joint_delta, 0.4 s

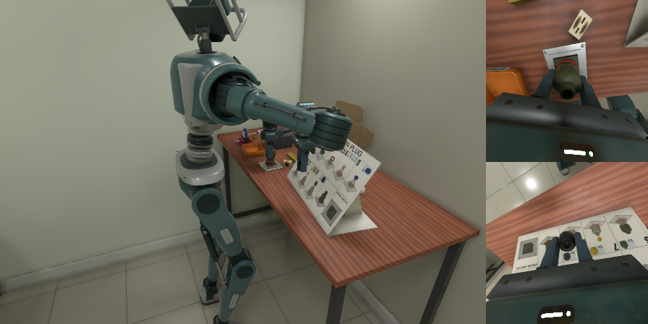R joints 78 61 -97 135 -106 82 -96, 308 -207 165, 1 0 -100, 14 99 0, 30. L joints 66 39 -100 120 -121 78 66, 321 121 69, 1 0 -100, -35 -94 -1, 45. Torso joints 480. Base. Camera -174 -1050 674, 26 85 -46, 95 -31 -3

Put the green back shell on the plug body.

R500500500500500500500491 L489496494487488490497492 B500500500
